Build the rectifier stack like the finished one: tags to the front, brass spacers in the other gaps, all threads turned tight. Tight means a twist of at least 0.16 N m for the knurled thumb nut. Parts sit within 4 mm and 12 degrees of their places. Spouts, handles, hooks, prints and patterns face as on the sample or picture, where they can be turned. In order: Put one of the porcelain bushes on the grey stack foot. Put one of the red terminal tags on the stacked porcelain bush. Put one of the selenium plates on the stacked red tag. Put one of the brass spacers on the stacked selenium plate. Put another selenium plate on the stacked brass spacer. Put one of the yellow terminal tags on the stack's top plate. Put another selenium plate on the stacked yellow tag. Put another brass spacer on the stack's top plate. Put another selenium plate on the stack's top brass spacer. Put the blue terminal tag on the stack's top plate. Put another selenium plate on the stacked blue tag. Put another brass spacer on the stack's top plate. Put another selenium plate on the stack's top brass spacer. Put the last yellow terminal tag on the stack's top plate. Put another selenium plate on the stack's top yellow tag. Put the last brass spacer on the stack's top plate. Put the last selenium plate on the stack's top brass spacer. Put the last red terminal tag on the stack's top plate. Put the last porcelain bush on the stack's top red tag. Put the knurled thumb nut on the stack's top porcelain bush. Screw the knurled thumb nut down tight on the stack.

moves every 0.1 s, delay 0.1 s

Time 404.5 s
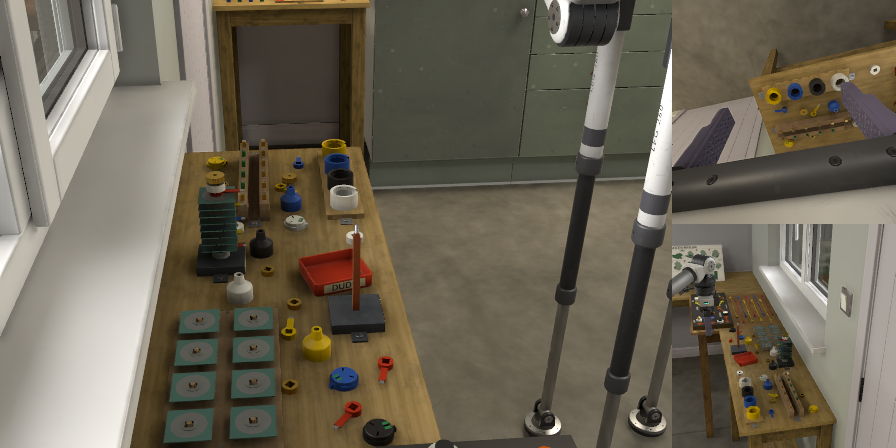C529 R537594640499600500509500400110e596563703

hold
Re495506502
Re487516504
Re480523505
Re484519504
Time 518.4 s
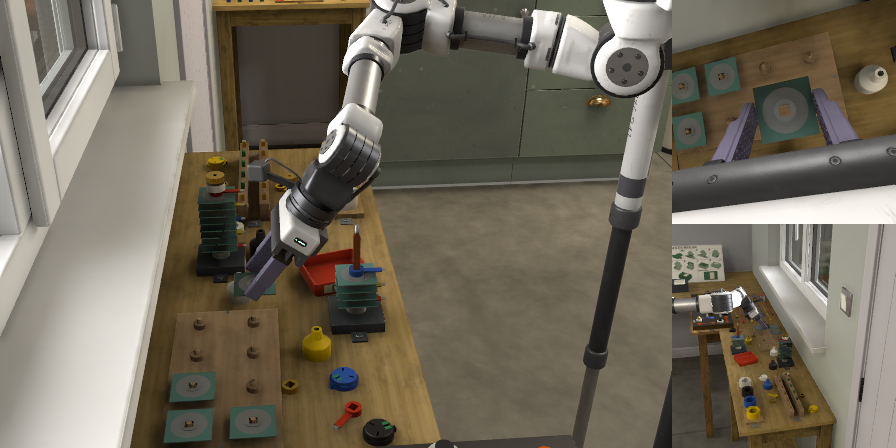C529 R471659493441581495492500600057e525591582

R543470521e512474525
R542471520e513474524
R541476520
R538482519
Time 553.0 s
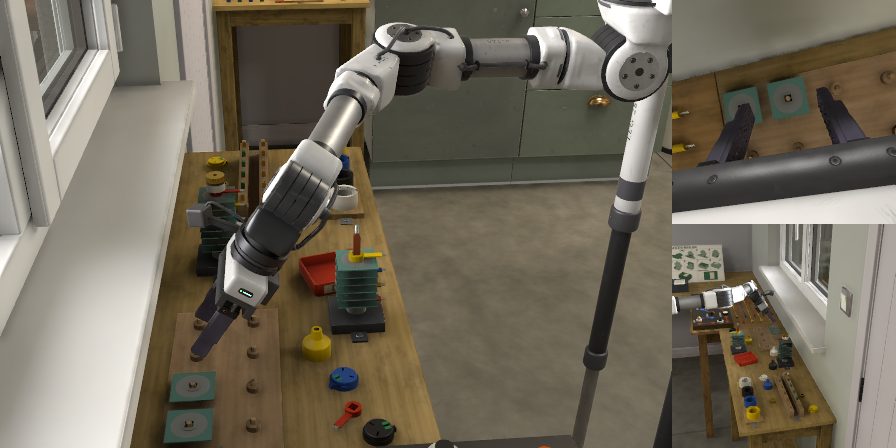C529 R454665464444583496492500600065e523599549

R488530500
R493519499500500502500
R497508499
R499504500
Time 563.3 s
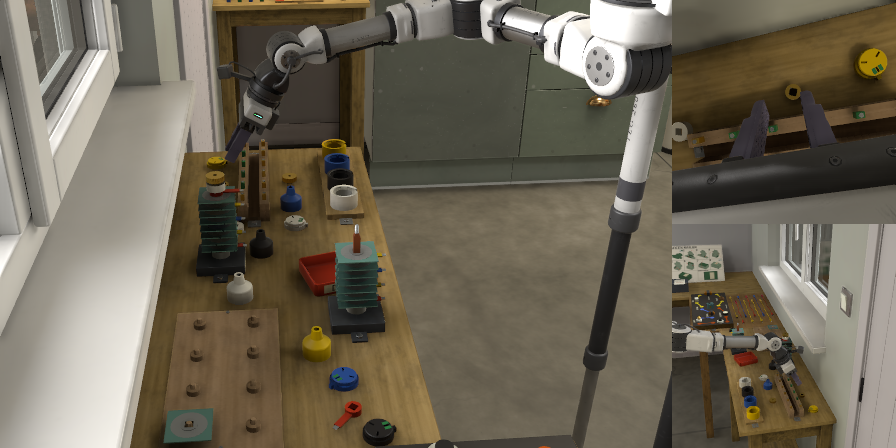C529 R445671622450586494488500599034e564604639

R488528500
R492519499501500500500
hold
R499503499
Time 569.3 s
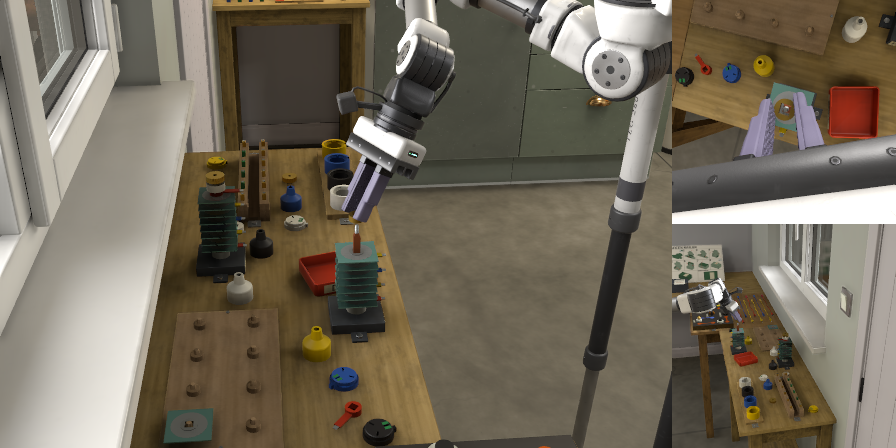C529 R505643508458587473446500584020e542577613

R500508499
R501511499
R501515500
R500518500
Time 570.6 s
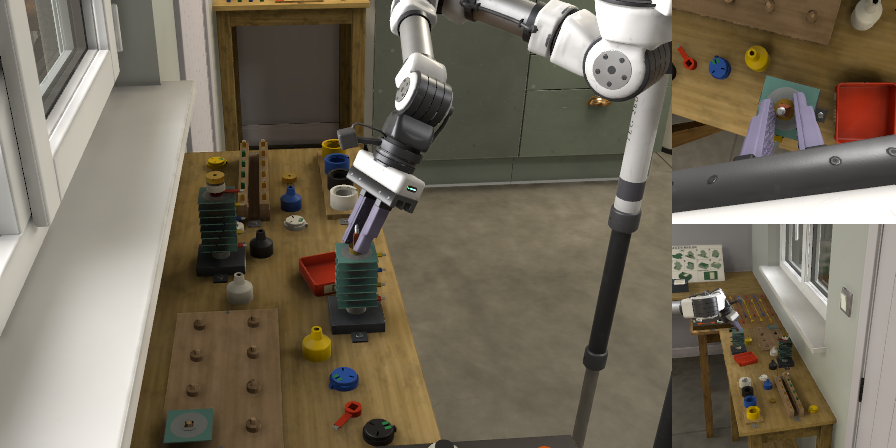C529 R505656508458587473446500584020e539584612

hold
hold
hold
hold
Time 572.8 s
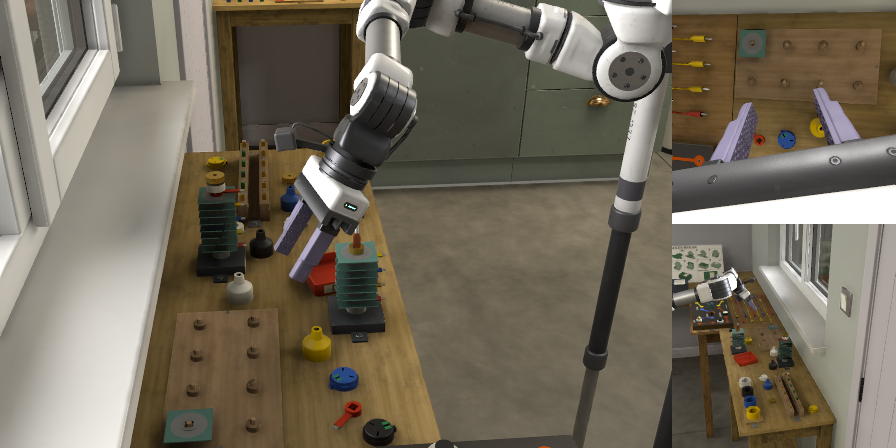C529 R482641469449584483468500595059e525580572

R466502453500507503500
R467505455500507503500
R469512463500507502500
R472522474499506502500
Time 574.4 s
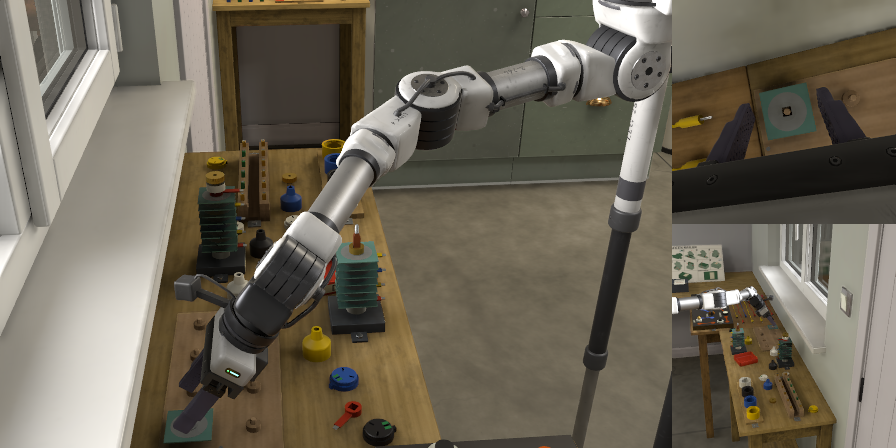C529 R452676445441581496492500600065e530610524

hold
R499503500
R499508499
R500514499
R500516499
R500513499
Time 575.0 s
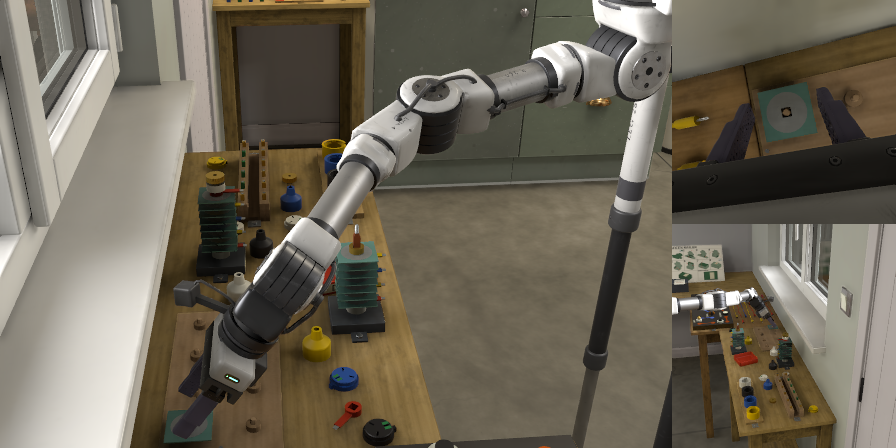C529 R451679445441581496492500600065e531611523

R500509499
R500504500
hold
hold
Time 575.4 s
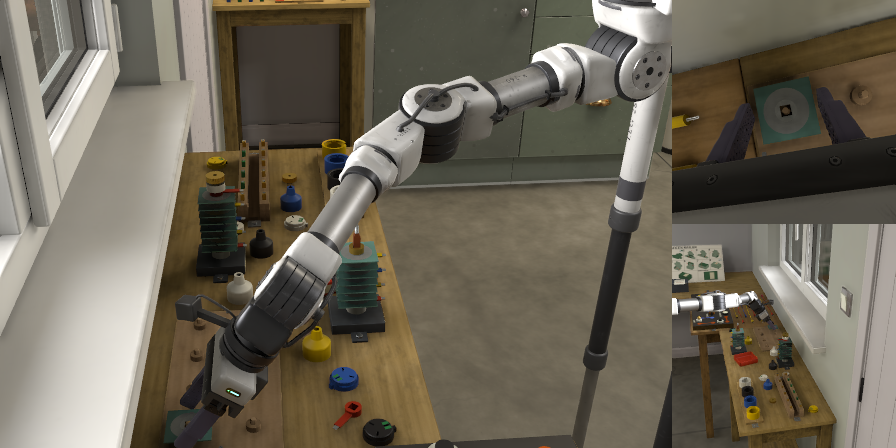C529 R451683445441581496492500600065e532614522

R500500500500500500484
hold
hold
hold
hold
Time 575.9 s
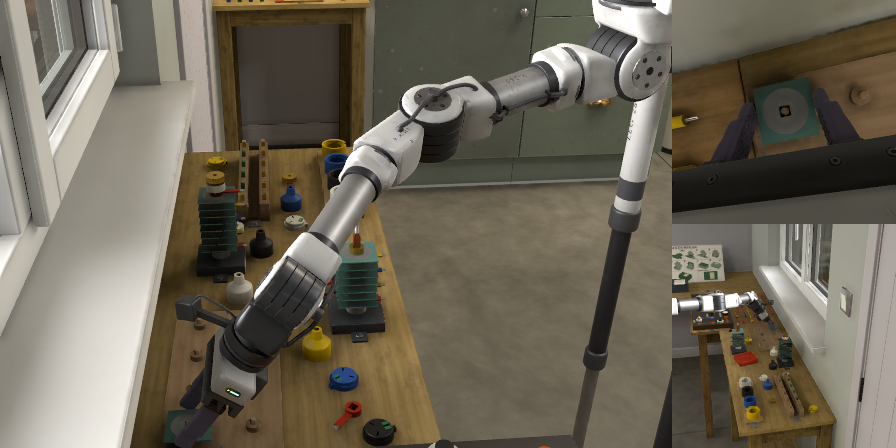C529 R451683445441581496492500600057e532614522

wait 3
R500497499
R501493500
R504485502
R507479506
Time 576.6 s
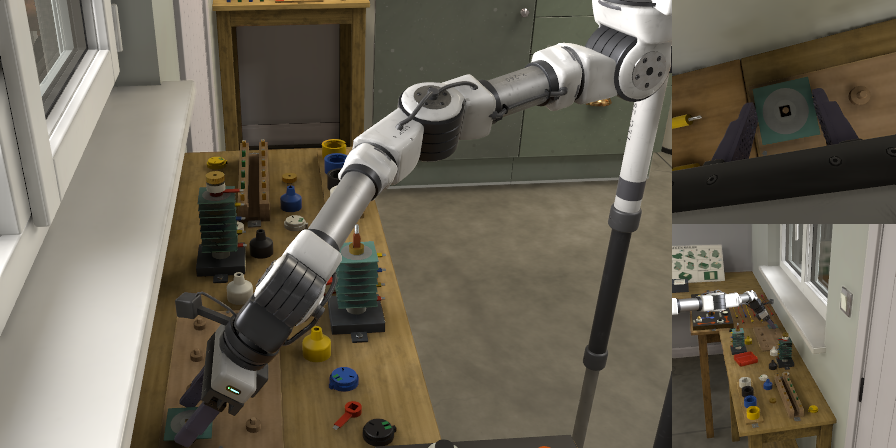C529 R452681445441581496492500600057e532613523

R514473513
R521471521
R527473530
R530475536
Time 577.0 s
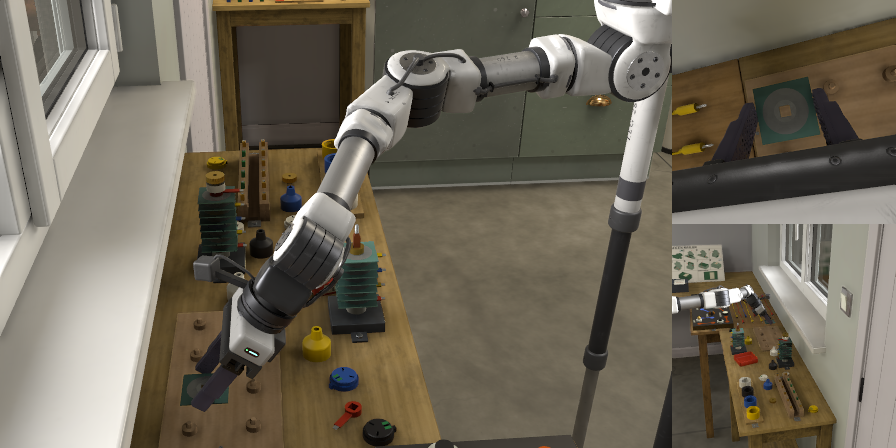C529 R458671451441580495492500600057e527605533

R531477540
R532477540e495471546
R532477540e499471545
R532477540e502472543
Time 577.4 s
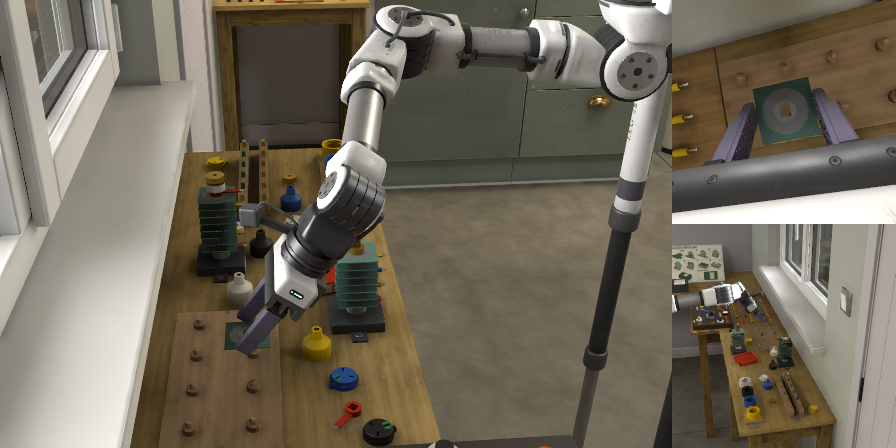C529 R470661466441580495492500600057e523594553

R532477540
R532477540
R532477540
R531477540
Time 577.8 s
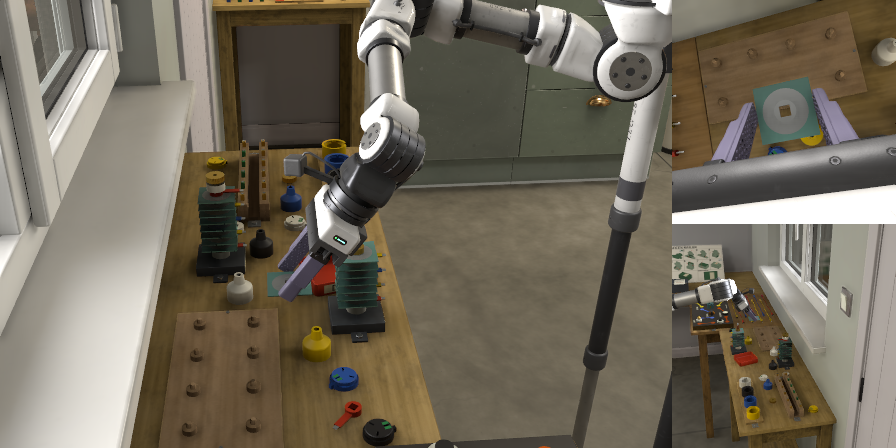C529 R483652482441580495492500600057e525583570

R532477539e512487542
R532477539e512496544
R530480537
R527485535
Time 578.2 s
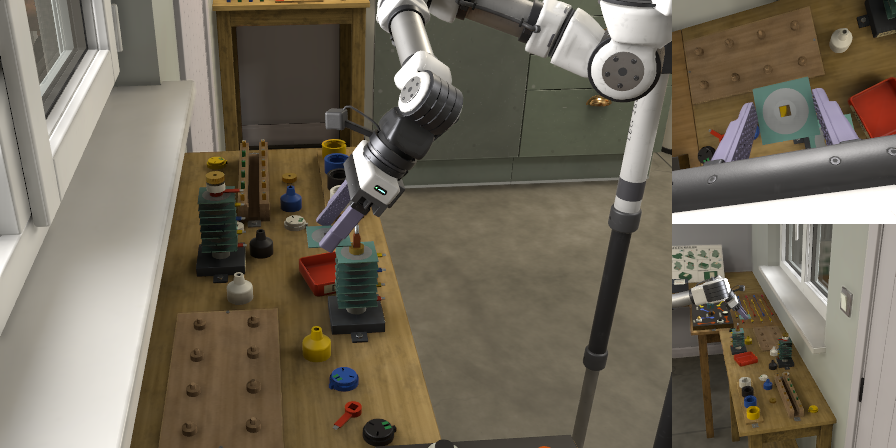C529 R496643498441580495492500600057e529577587

R522496528500500499500
R517504520
R510509512
R505509506
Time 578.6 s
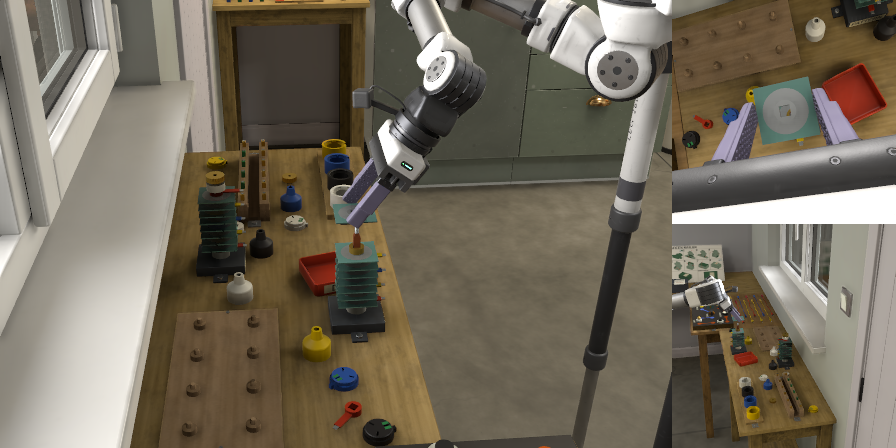C529 R504642508441581495492500600057e535575599

R502506502
hold
R500500500
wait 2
R500501500
R499503499
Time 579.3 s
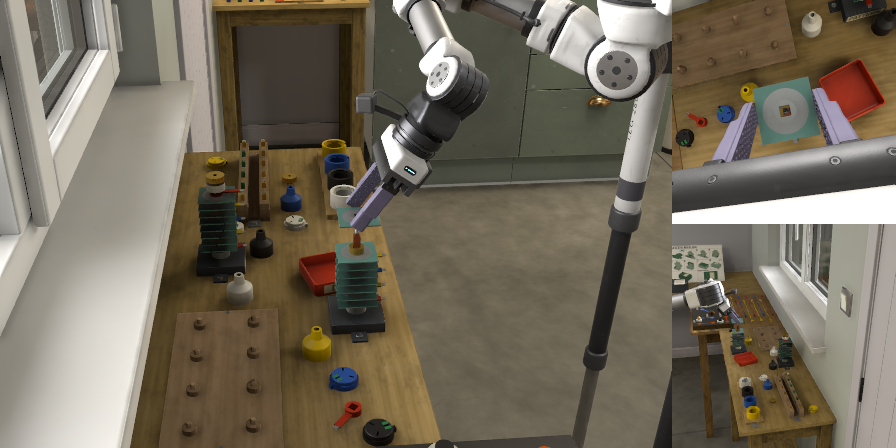C529 R505644509442581495492500600057e535576600

R499507499
R499511499
R499515500
R499517500
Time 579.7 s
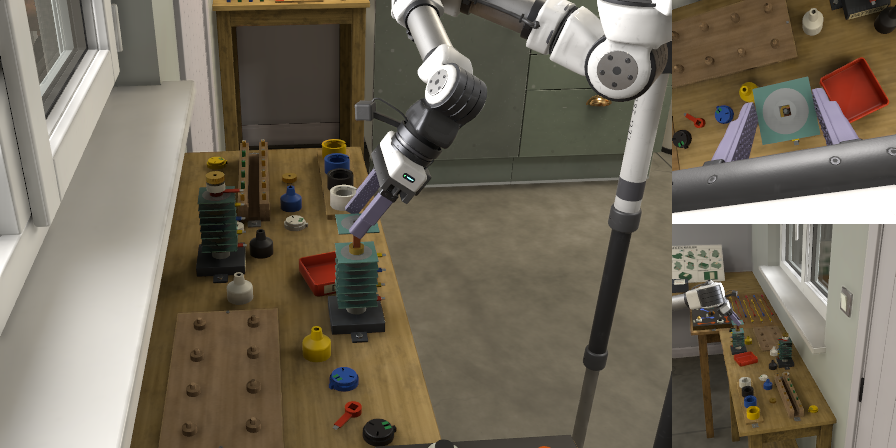C529 R505647509442581495492500600057e534578600

R500517500
R500516500
R500512500
R500508500
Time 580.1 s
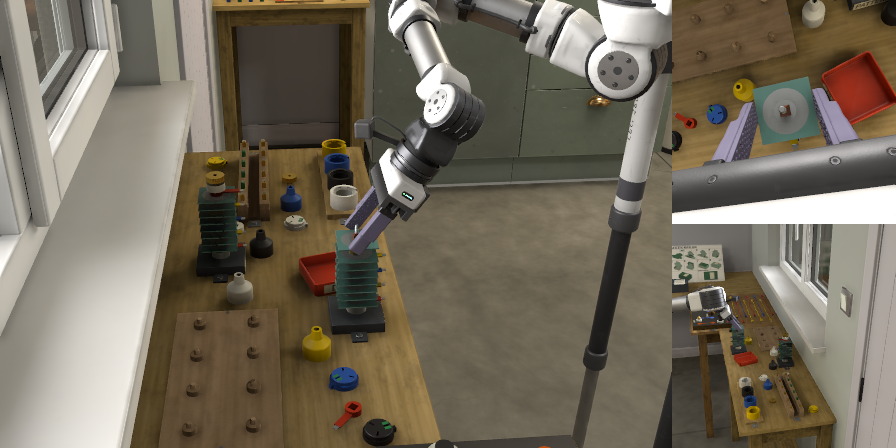C529 R504653509442581496492500600057e532581599

hold
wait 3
R500500500500500500511
hold
hold
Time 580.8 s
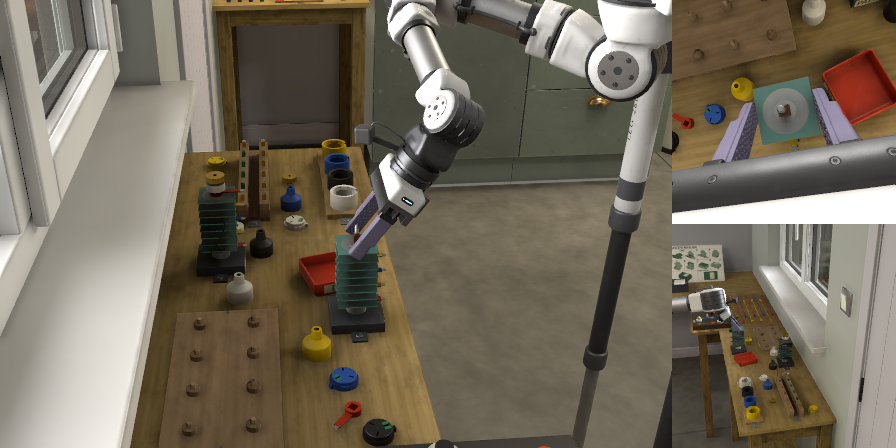C529 R505655509441581495492500600057e532583598

hold
hold
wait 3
R503499500500502500500
R508497501500505500500
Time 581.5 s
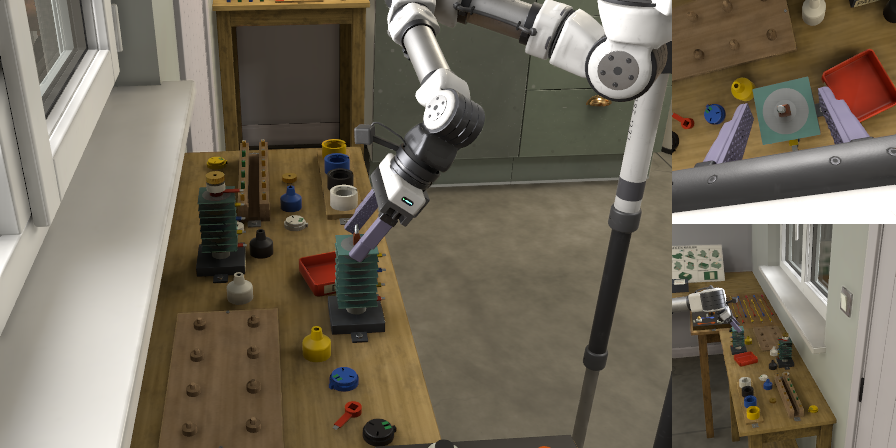C529 R505655509441581495492500600068e532583598

R516493502500510499500
R522489503500515498500
R526487503500518498500
R527488502500520498500
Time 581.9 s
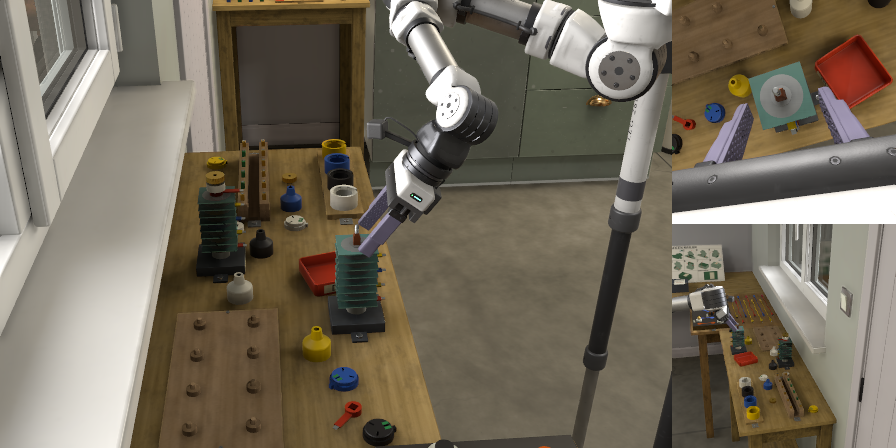C529 R510652509442582502505500600068e531582595

R522493497500520498500
R514499491500520498495
R504507483500520498500
R497512477500521498491e491504457
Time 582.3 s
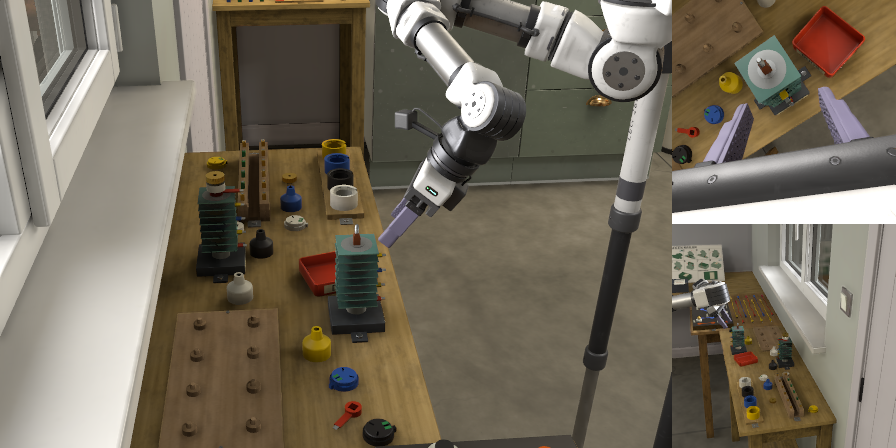C529 R519649508447583517531500595068e527581584

R493516474500521498500e493504455
R491516473499520499488e496502457
R492517473499520499500e497508460
R491516473499520498496e499507461
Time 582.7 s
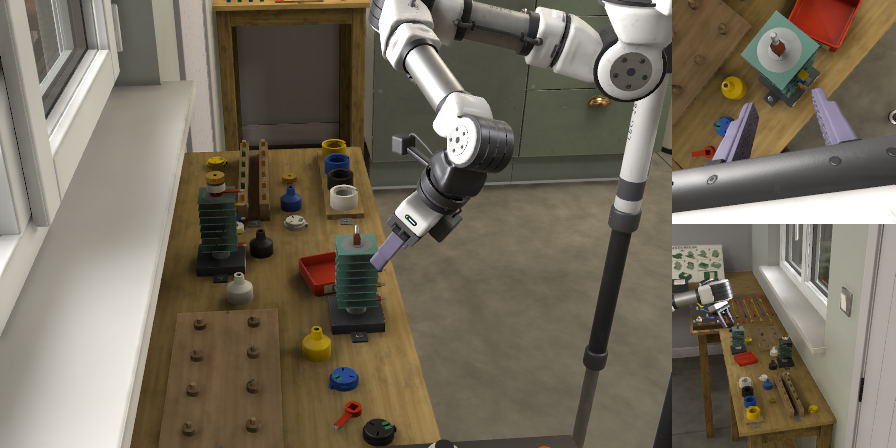C529 R517655498456585531557500582056e524583567

R492517473498520498500e500510463
R491516472498520499496e502508464
R492517472498520499500e503511465
R492516472498520499497e505509464
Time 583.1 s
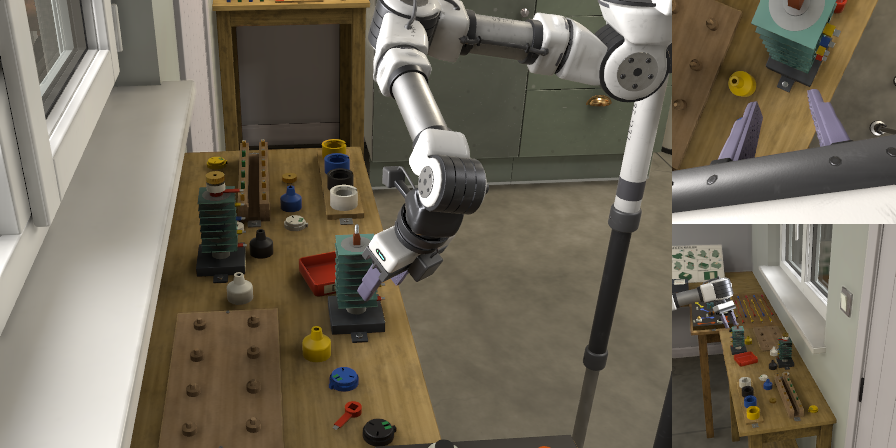C529 R513661488469586540578499563048e524587552

R492516473498520500500
R492516473498520500496
R492517472498520500500
R492516472498520500497
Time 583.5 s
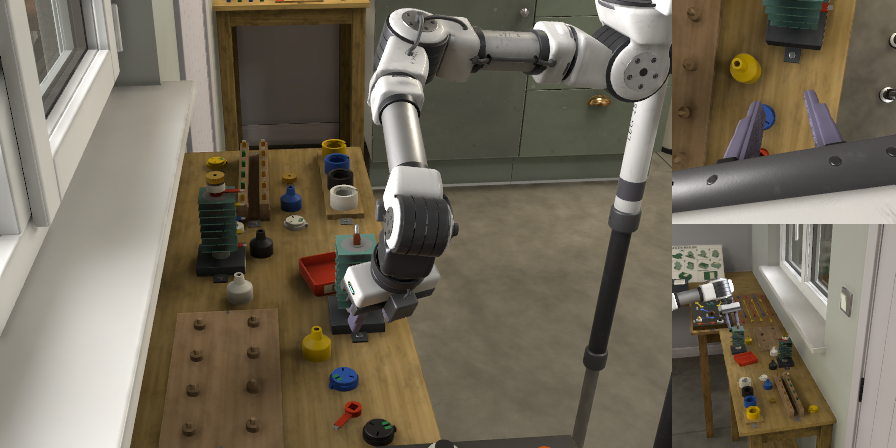C529 R510668476482588545592500538041e526592538

R492516472498520500500
R492516472497520500496
R493516473497519500500
R493514476498517501500
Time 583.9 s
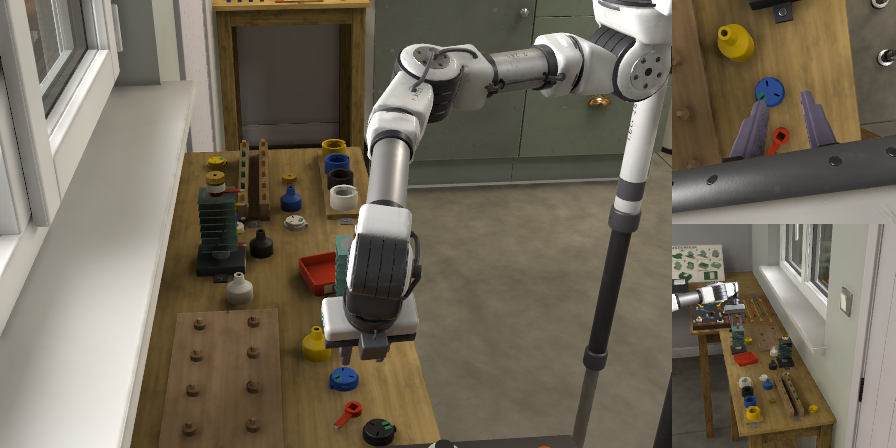C529 R507674465496589546599499511034e530601524

R495510482499512501500
R497506489499508501500
R499503495
hold
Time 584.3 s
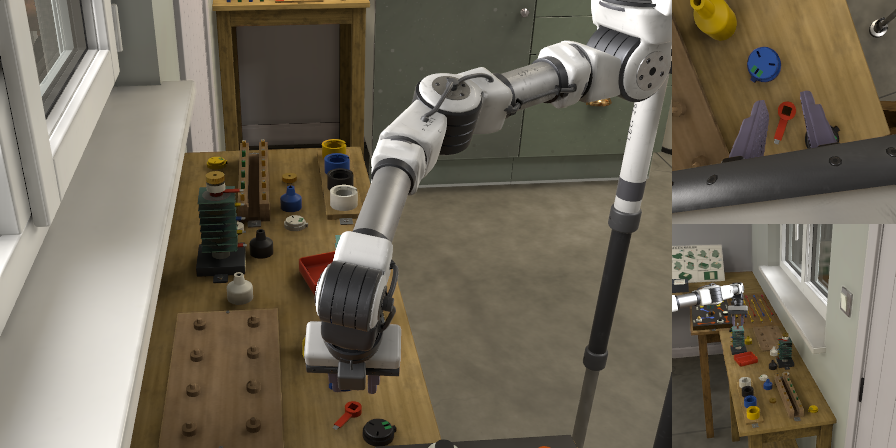C529 R505679457504590544600500492034e536607514

hold
hold
R499503499500501500500
R499507499
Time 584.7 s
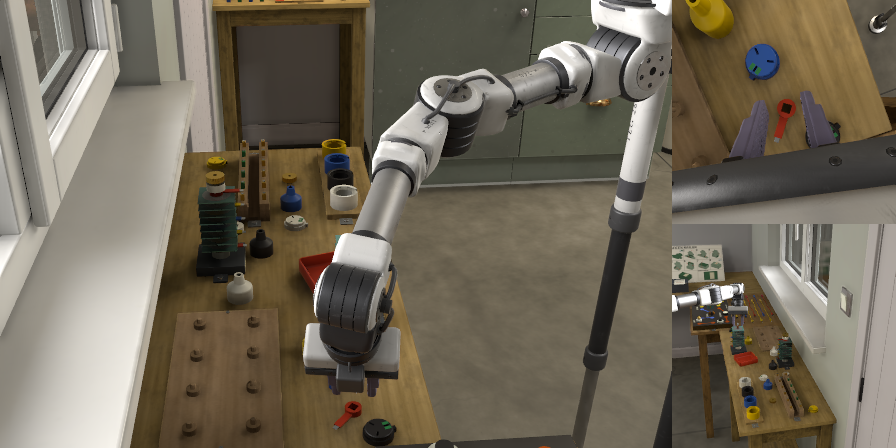C529 R505679457504590544600500491034e536608514

R500513499500501500500
R500516499500501500500
R500515499
R499510500
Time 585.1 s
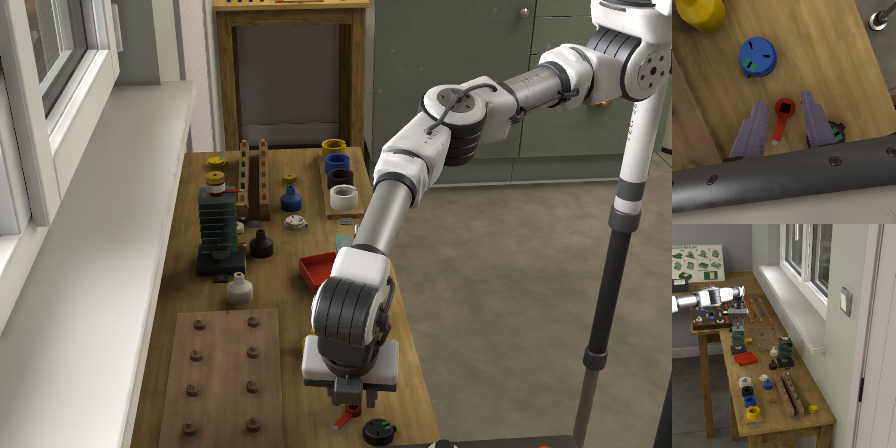C529 R505684457505590544599500489034e537611512

hold
R500501500
hold
R500500500500500500479
R500500500
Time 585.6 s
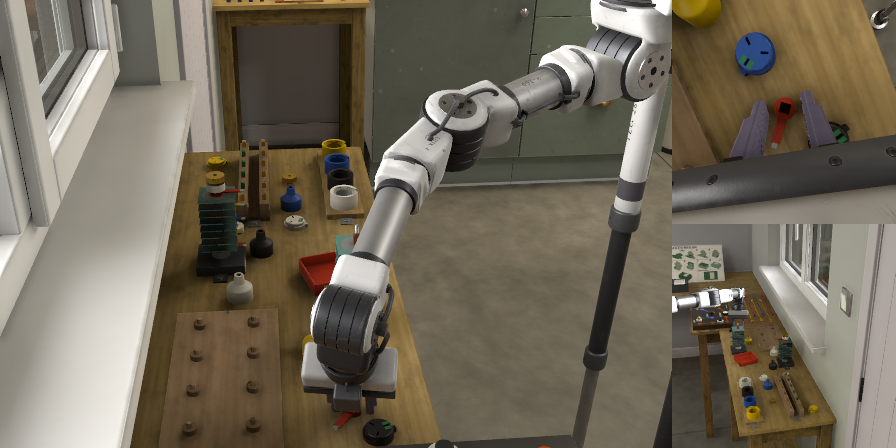C529 R505686457505590544599500489034e538612512

hold
hold
hold
hold
hold
R500500500500500500490
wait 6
R500497500
R500493500
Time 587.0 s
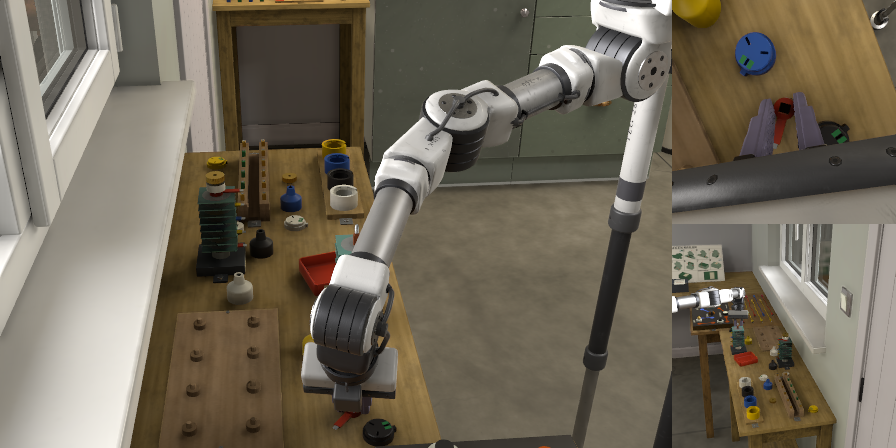C529 R505686457505590544599500489020e538612511

R500487500500497500500
R499483501500493500500
R499480503500487500500
R499480507500483500500
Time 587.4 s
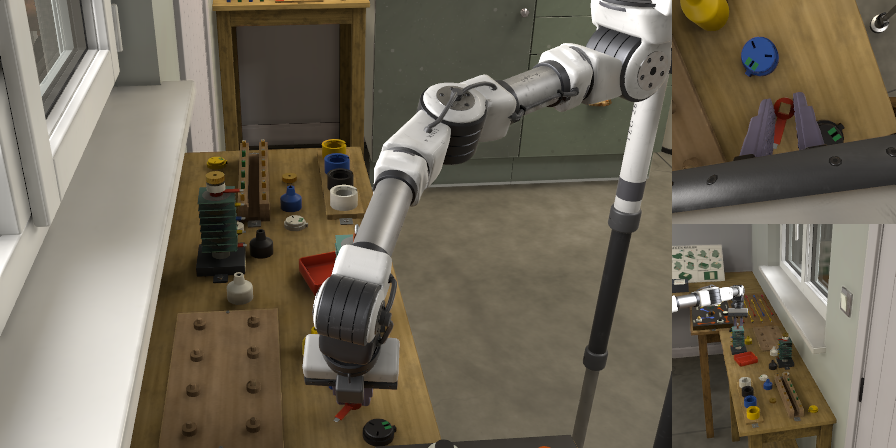C529 R505682457503590544600500494020e537609513

R499482511500481499500
R499484515500480499500
R499486517500480499500
R499486518500479500500
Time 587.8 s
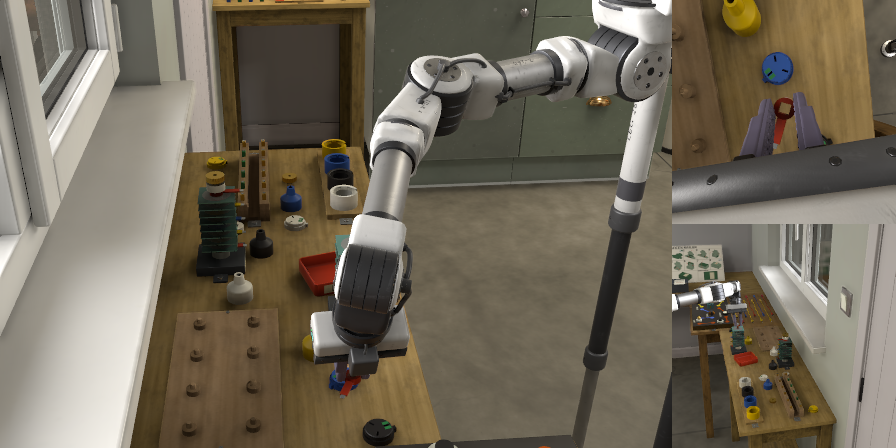C529 R504674461492590543598500519020e532602521

R499486518500479500500
R500486519500479500500
R500486518500480499500
R499487519500480499500
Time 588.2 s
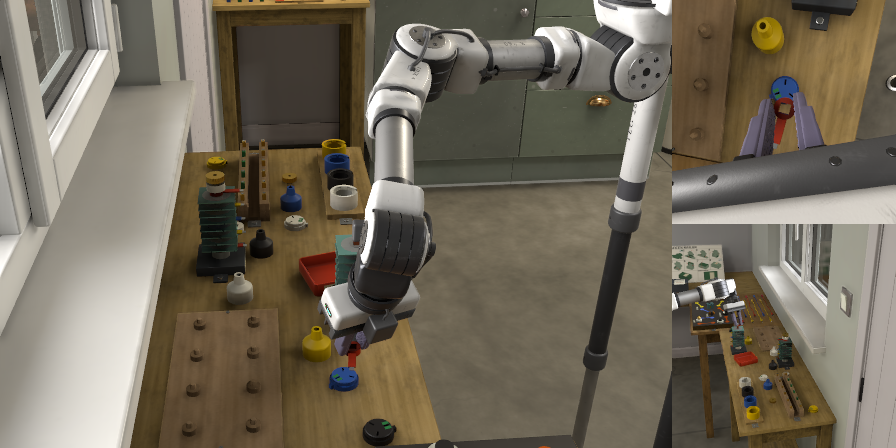C529 R504669468479590539589500546020e527594533

R499487518500480500500
R499487518500479500500
R500486518500479500500
R500486518500480500500
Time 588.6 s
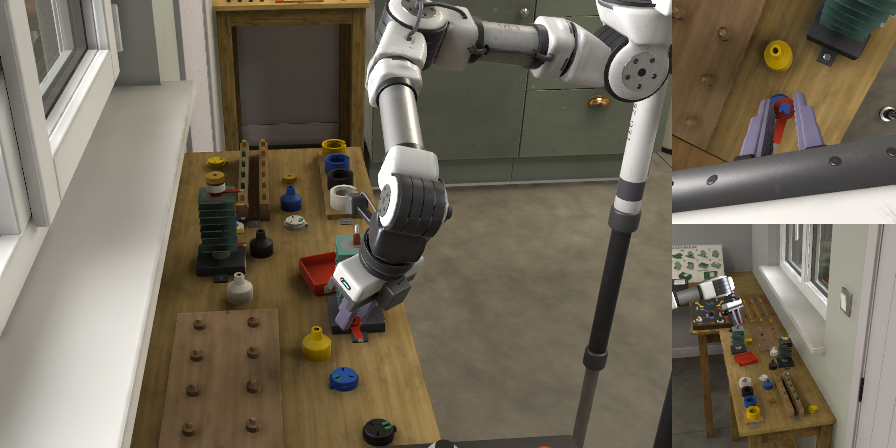C529 R504663475469590531572500570020e525587544

R500486518500480500500
R500487517501480499500
R500486518501479499500
R500486517500479500500
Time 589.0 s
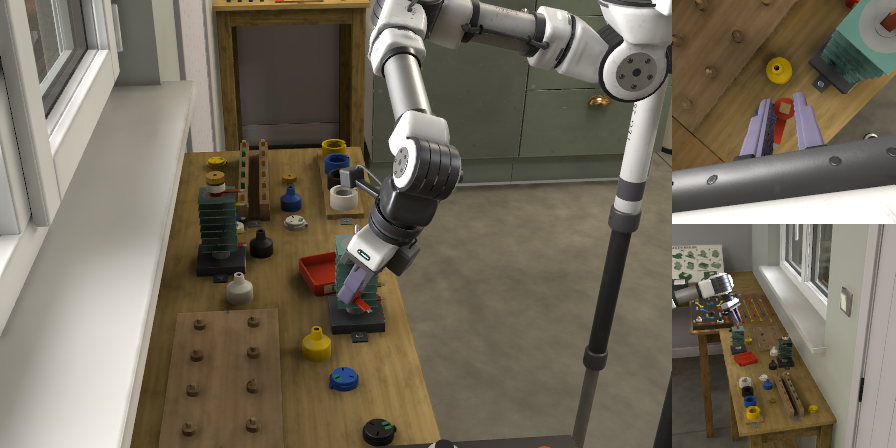C529 R504658483462590522549500587020e525580557

R500487518499479500500
R500487517500480500500e503498539
R500487518500480499500e502508541
R500487517500479499500e504507541
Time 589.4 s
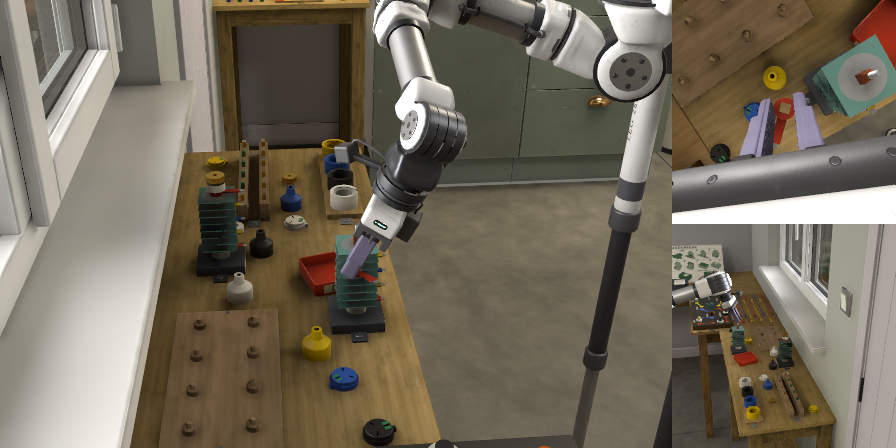C529 R504652490457590510522500598020e527576571

R500486517500479500500
R501486517500479500500
R501486517500480500500
R501487518500480500500
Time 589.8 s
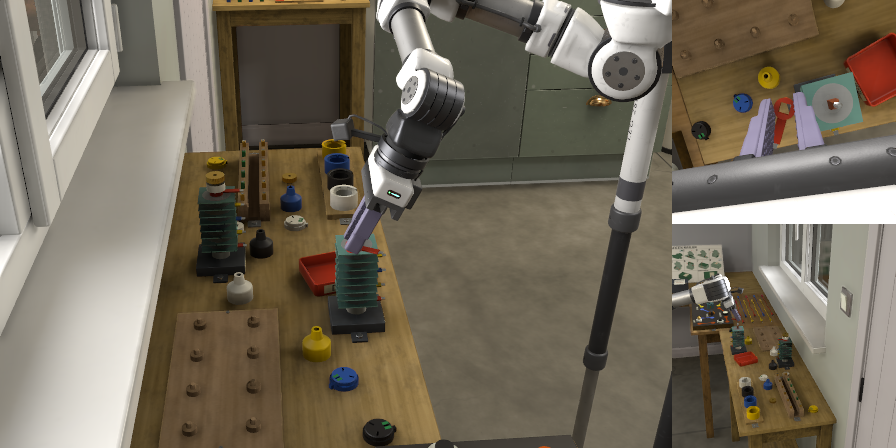C529 R504647496456590497493500600020e530576587

R501488518500479500500
R501490517499479500500
R501495515499480499500
R501501513500483499500
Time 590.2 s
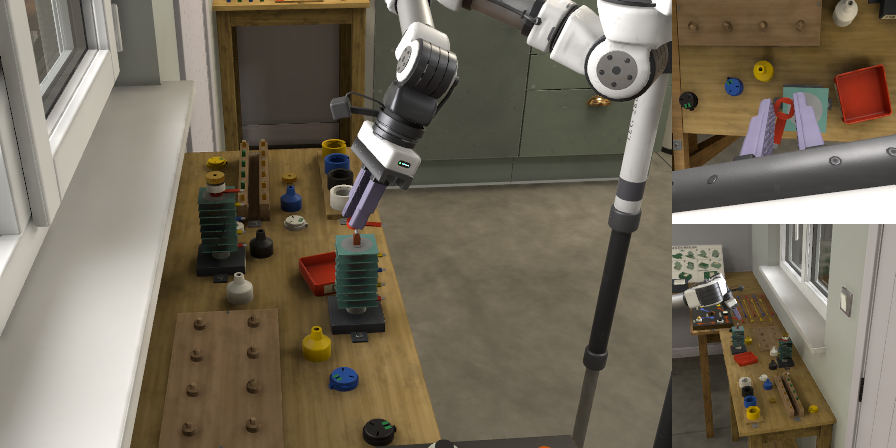C529 R504642504459590485465500594020e536576602

R501504510500487500500
R501504506500491500500
R501503503
hold
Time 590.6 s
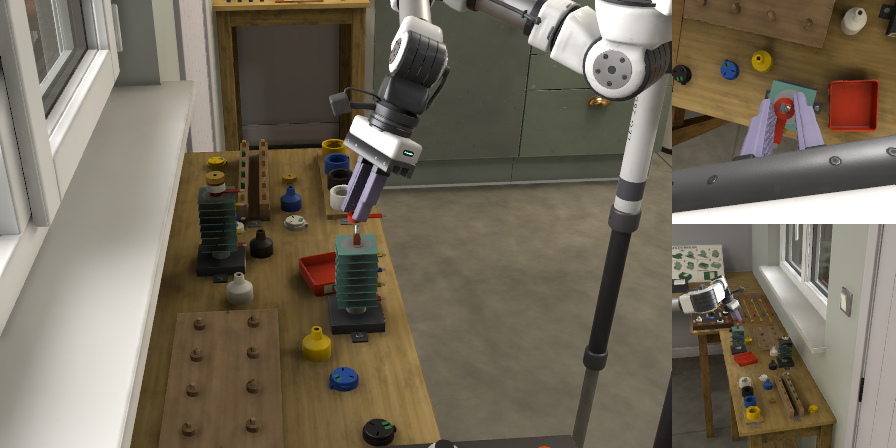C529 R505643508463590477447500585020e540579611

hold
hold
R500501500
R500502500
R501505500
